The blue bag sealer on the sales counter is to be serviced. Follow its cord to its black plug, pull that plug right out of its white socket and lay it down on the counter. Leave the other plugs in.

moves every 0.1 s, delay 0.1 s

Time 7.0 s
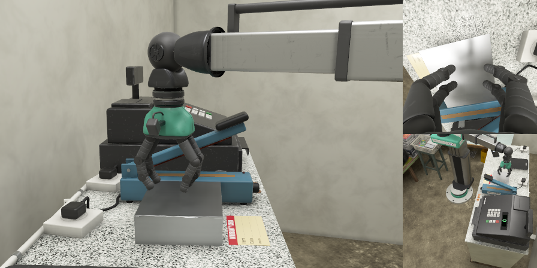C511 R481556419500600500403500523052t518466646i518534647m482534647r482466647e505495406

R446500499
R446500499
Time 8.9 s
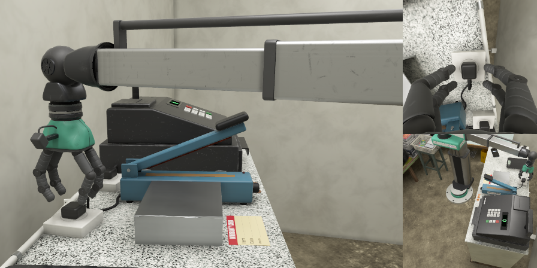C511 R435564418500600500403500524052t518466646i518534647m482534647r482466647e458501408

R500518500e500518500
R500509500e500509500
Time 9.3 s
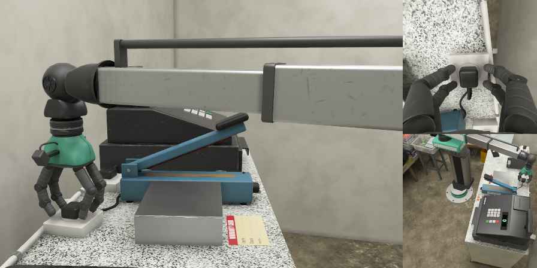C511 R435570418500600500403500524052t518466646i518534647m482534647r482466647e458509408

hold
hold
R501500500t500501500i500498500m500498500r500502500
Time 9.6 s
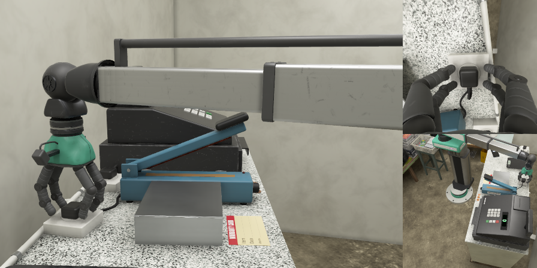C511 R435570418500600500403500524052t518466646i518534647m482534647r482466647e458509408

R502500500t500510498i500484497m500484497r500516497
Rt500503500i500497500m500497500r500503500
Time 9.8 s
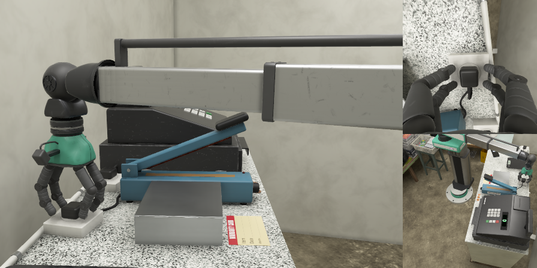C511 R436570418500600500403500524051t518467646i518533647m482533647r482467647e458509408

Rt500504500i500495500m500495500r500505500
Rt500503501i500502501m500502501r500503501
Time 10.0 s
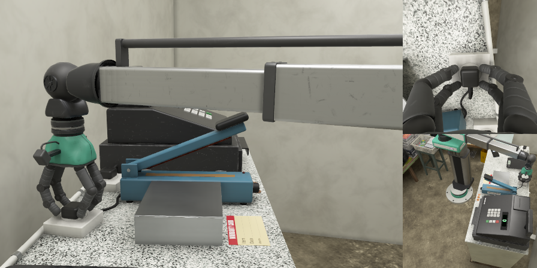C511 R436570418500600500403500524040t518471646i518527646m482527646r482473646e459509408

Rr500504501
Rt500504500r500504500
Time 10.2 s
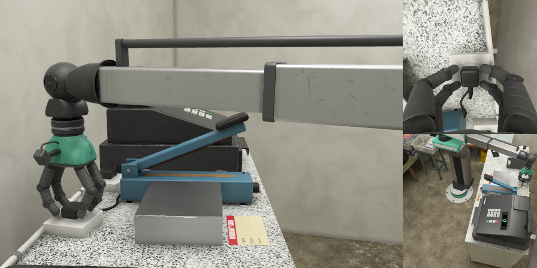C511 R436570418500600500403500524038t518473646i518527646m482527646r482475646e459509408

Rt500504500r500499500
Rt500504500
Rt500508498i500487497m500487497r500514496
Rt500525489i500464484m500464484r500538482
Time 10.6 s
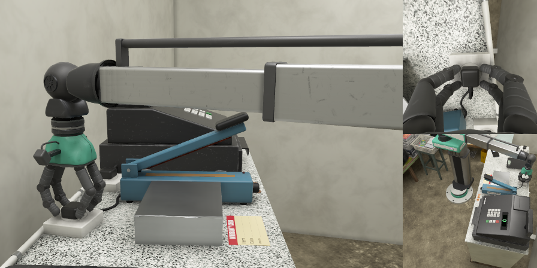C511 R436570418500600500403500524035t518476647i518527646m482527646r482475647e459509408

Rt500538478i500448466m500448466r500553464
Rt500541474i500446461m500446461r500555458
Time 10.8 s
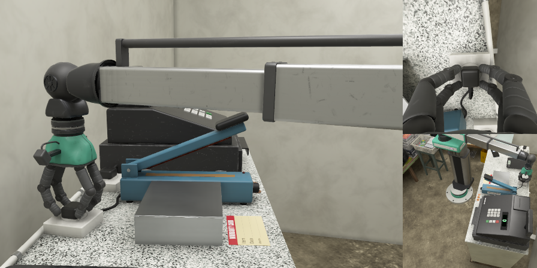C511 R436570418500600500403500523031t518477646i518524646m482524646r482478646e459509408

Ri500447462m500447462r500554459
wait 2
R499497500t500539476
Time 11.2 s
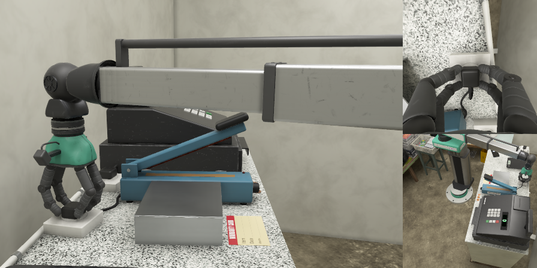C511 R436570418500600500403500523029t518479645i518523645m482524645r482479646e459509408

R499491500e499491501
R500483500e499485501
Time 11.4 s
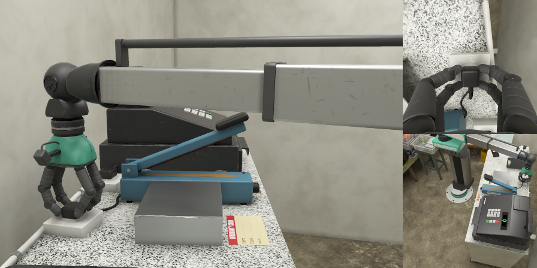C511 R436570418500600500403500523029t518479645i518523645m482523645r482479646e459508408

R500480500e499482501
R499486500e500486500
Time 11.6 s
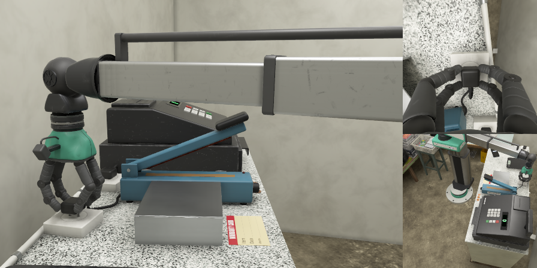C511 R436565418500600500403500523029t518479645i518523645m482524645r482479646e459503408

hold
hold
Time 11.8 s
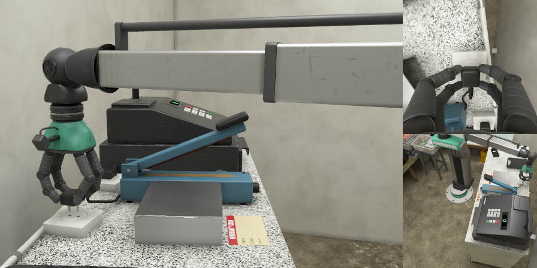C511 R436563418500600500403500524029t518479645i518523645m482524645r482479646e459501408

hold
R500500500
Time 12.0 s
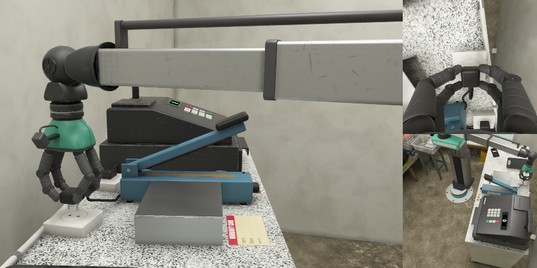C511 R436563418500600500403500524029t518479645i518523645m482524645r482479646e459501408

hold
R501499500501501499500
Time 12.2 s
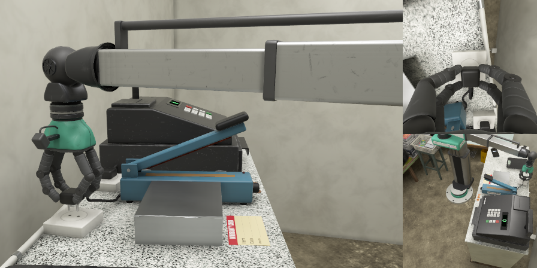C511 R436563418500600500403500524029t518479645i518523645m482524645r482479646e459501408

R505499503502505498500
R509499506504509496500
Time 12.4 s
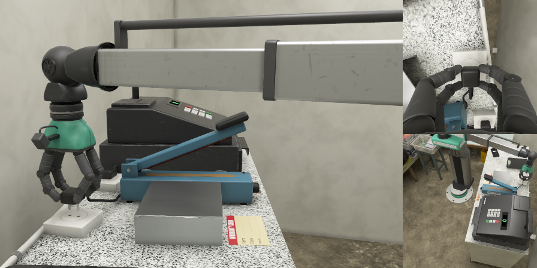C511 R436563419501600501403501525029t518479645i518523645m482524645r482479646e459501408

R512499509505512495500
R513499509506514494500
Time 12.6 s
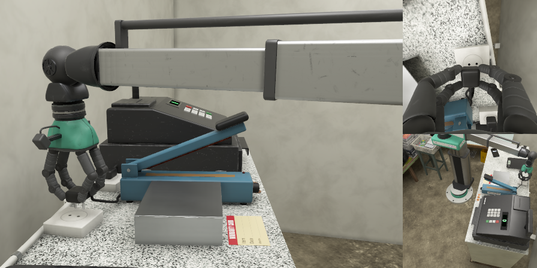C511 R439563420504600504406503533029t518479645i518523645m482524645r482479646e459501408

R514498510507515493500
R514497511507515493500
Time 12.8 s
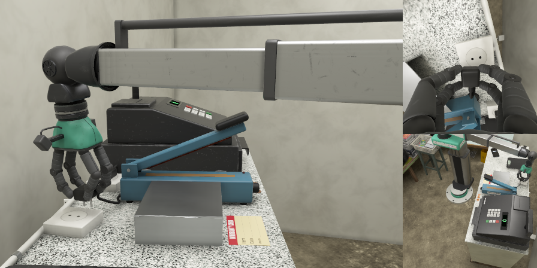C511 R443562423512599508412506546029t518479645i518523645m482524645r482479646e459501408

R514497511506515494500
R514497511506515494500
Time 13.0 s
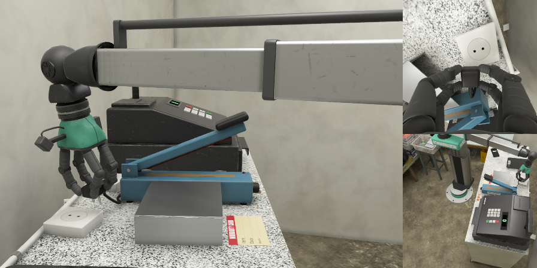C511 R445562425516598511416508554029t518479645i518523645m482524645r482479646e458501408

R514496511506514493500
R514495511506514493500
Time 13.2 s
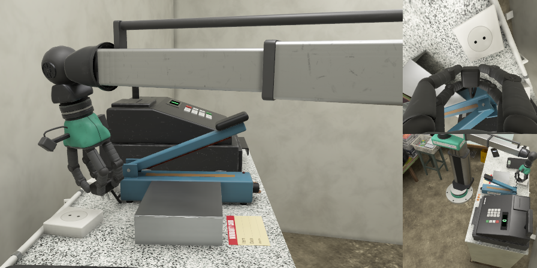C511 R450561428524596513425509566029t518479645i518523645m482524645r482479646e458501409

R514494511506515493500
R513494510506514494500
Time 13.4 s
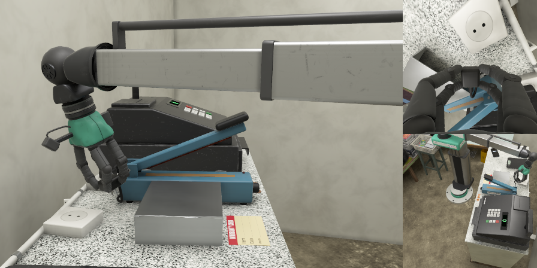C511 R452560430529595514431510572029t518479645i518523645m482524645r482479646e457501410

R510495507505511495500
R507496504503507496500
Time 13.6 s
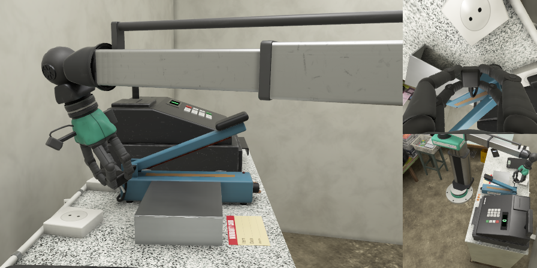C511 R455559432534593515439509579029t518479645i518523645m482524645r482479646e457501412

R503497502502503498500
R502499501
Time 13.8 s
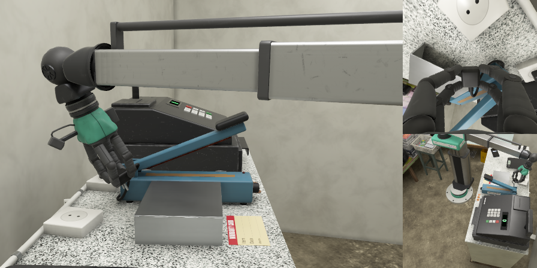C511 R456558433537592515443509582029t518479645i518523645m482524645r482479646e456501413

R501499500
hold
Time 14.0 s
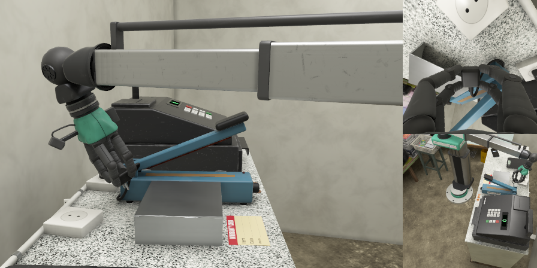C511 R456558433537592516443509582029t518479645i518523645m482524645r482479646e456501413

R500500499
R501505499e500506500
R501513500e500514500
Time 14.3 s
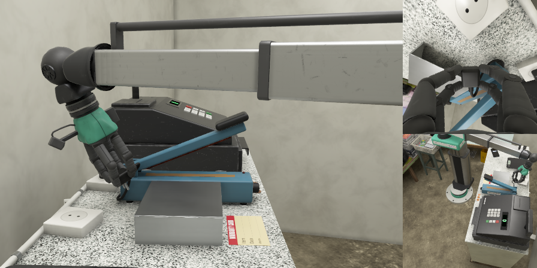C511 R456558433537592516443509582029t518479645i518523645m482524645r482479646e456502412

R500521500e501519501
R500525500e501522501
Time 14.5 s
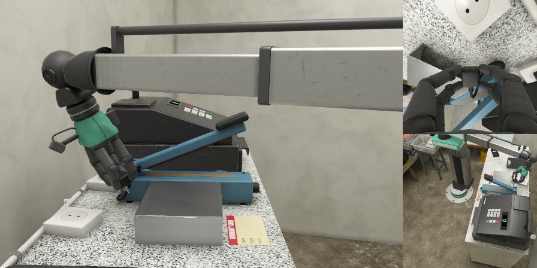C511 R456561433537592516443509582029t518479645i518523645m482524645r482479646e456504412

R500525500e501522501
R500521501e499521501
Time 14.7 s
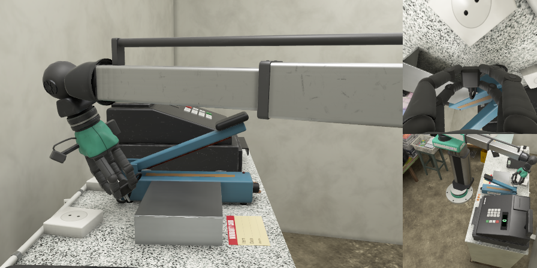C511 R456566432537592516443509582029t518479645i518523645m482524645r482479646e456509412

R499514501e498515501
hold
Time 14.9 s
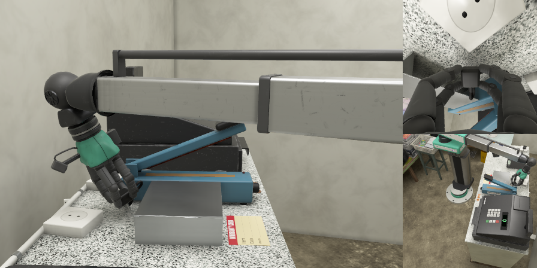C511 R457570432537592516443509582029t518479645i518523645m482524645r482479646e456514412

hold
hold
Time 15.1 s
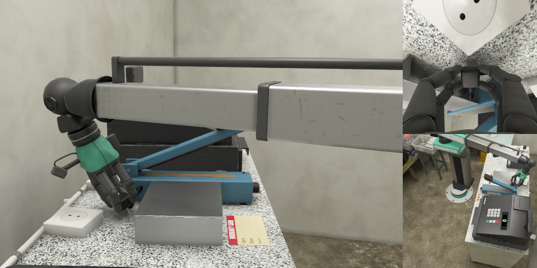C511 R456572432538591516443509582029t518479645i518523645m482524645r482479646e456516412

hold
hold
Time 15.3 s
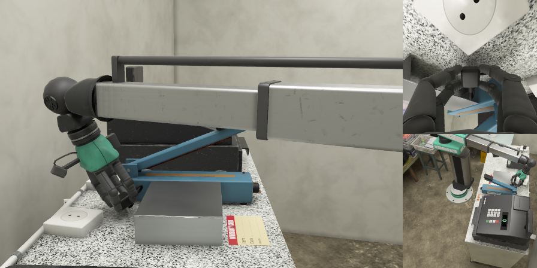C511 R456572433537591516443509582029t518479645i518524645m482524645r482479646e456516412

Rt500523490i500465484m500465484r500535483
Rt500502499i500496499m500496499r500504499
Rt500499500i500501500m500501500r500499500
Rt500498500i500502500m500502500r500498500
Rt500498500i500503500m500503500r500498500
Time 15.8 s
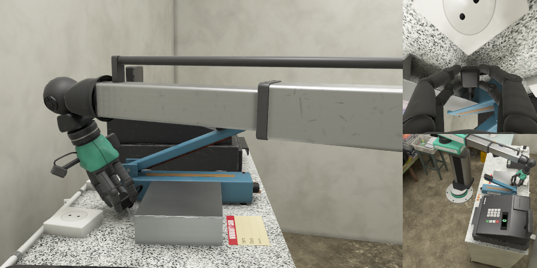C511 R456572433537591516443509582032t518476646i518525646m482525646r482476646e456516412

R500501500t500494500i500507500m500507500r500493500
Rt500487501i500513501m500514501r500486500
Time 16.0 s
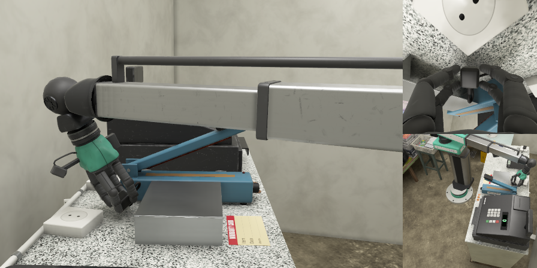C511 R456572433537591516443509582035t518475646i518526646m482526646r482475646e456516412

Rt500486500i500510500m500510500r500488500
Rt500492500i500506500m500506500r500493500
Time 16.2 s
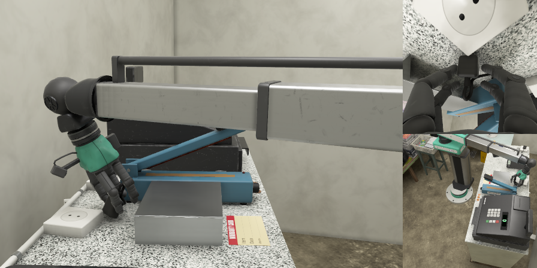C511 R456572433537592516443509582045t518470646i518531646m482531646r482470646e456516412

Rt500499500i500501500m500501500
hold
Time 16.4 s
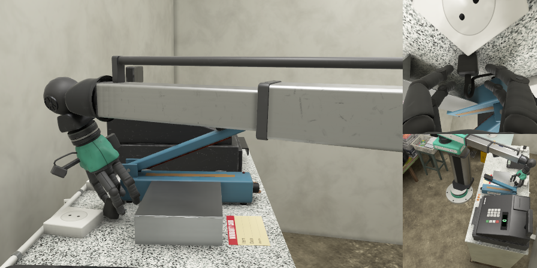C511 R456572433537592516443509582060t518461646i518537646m482537646r482463646e456516412

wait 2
R500500500
R500497500e500496501
R500490500e500489501
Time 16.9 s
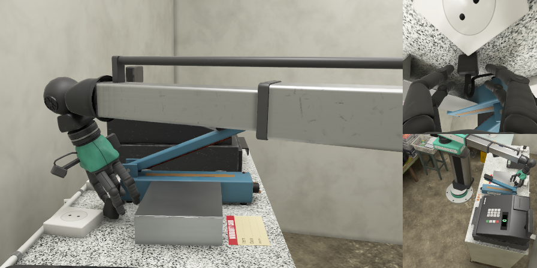C511 R456572433537592516443509582058t518463646i518537646m482537646r482463646e456516412

R500481500e499483500
R500475500e498479500
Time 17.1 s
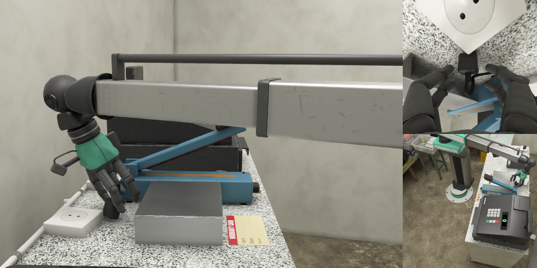C511 R456569433537591516443509582058t518463646i518537646m482537646r482463646e456511412

R500471500e496478499
R500473500e497479500
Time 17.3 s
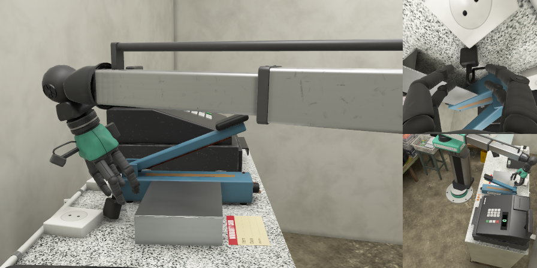C511 R456565433538591516443509582058t518463646i518537646m482537646r482463646e456509412

R500474500499500502500e499479500
R500474500e500479501
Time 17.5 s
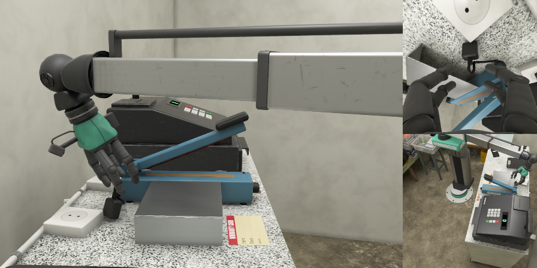C511 R456559433539591516443509582058t518463646i518537646m482537646r482463646e455504412

R500474500e499479500
R500476500e500479501
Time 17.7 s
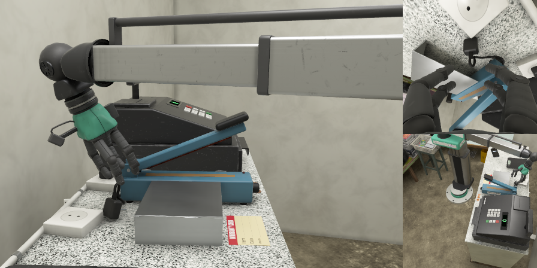C511 R456554433538591516443509582058t518463646i518537646m482537646r482463646e455499412

R500481500e503479502
R500489500e502488501
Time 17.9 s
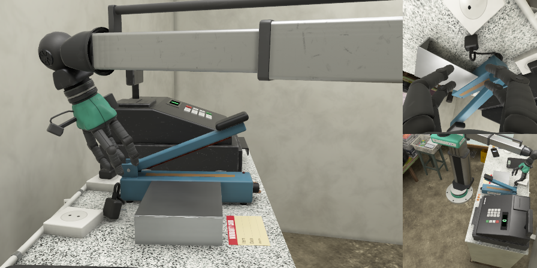C511 R456550433538591516443509582058t518463646i518537646m482537646r482463646e456494412

hold
hold
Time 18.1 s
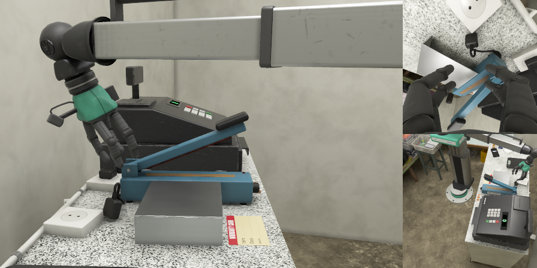C511 R456547433537592515443509582058t518463646i518537646m482537646r482463646e456490413

hold
hold
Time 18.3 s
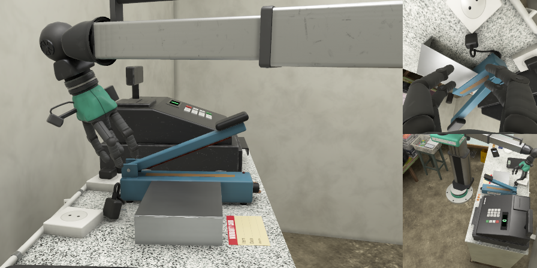C511 R456547433537592515443509582058t518463646i518537646m482537646r482463646e456491413

hold
hold
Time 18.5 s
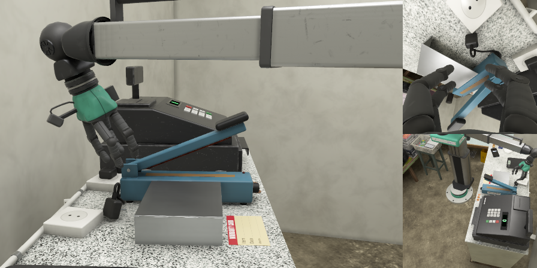C511 R456547433537592515443509582058t518463646i518537646m482537646r482463646e456491413

hold
hold
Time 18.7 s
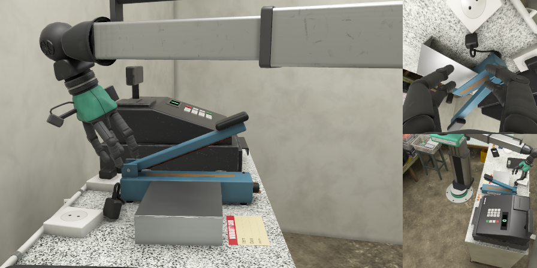C511 R456547433537592515443509582058t518463646i518537646m482537646r482463646e456491413

hold
hold
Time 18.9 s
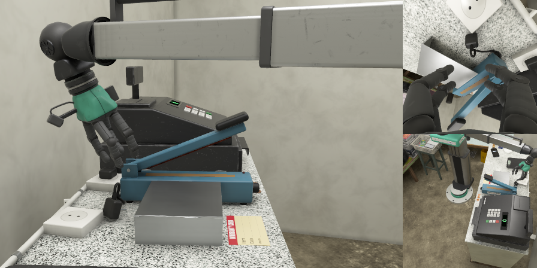C511 R456547433537592515443509582058t518463646i518537646m482537646r482463646e456491413

hold
hold
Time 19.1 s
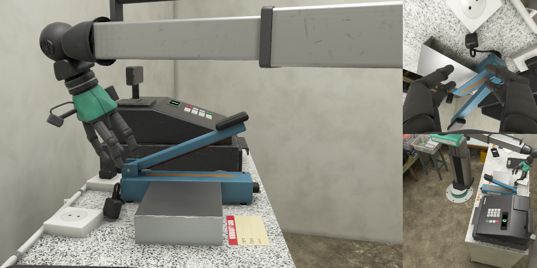C511 R456547433537592515443509582058t518463646i518537646m482537646r482463646e456491413

done
